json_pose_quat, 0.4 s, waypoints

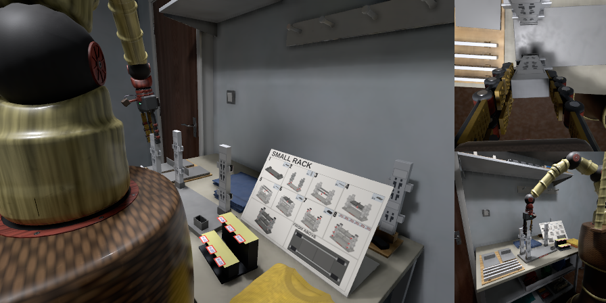R 343 572 285, 14 2 -99, 11 -99 0, 41. Base. Camera 39 -376 514, 56 78 -29, 81 -58 1
{"arm": {"position": [0.343, 0.572, 0.285], "rotation": [0.004, -0.996, -0.053, -0.069], "gripper": 0.041}, "base": [0.000, 0.000, 0.000]}

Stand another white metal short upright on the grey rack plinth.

{"arm": {"position": [0.343, 0.571, 0.286], "rotation": [0.002, -0.996, -0.053, -0.069], "gripper": 0.066}}
